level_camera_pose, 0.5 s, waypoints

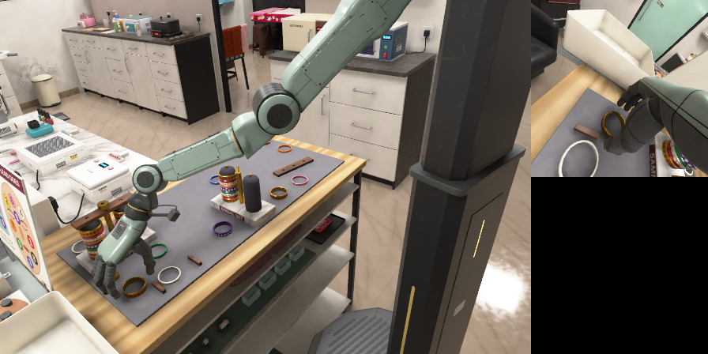R -381 679 677, 0 100 0, -71 0 -71, 77, tips 19 8 149, 27 104 150, 5 104 150, -16 105 146. Base. Camera 723, -4 51 86, 100 7 0
R405670419500600500429500429077t500500500i500500500m500500500r500500500 B500500500

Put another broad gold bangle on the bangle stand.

R404673420500600500429500430066t500507500i500493500m500493500r500493500
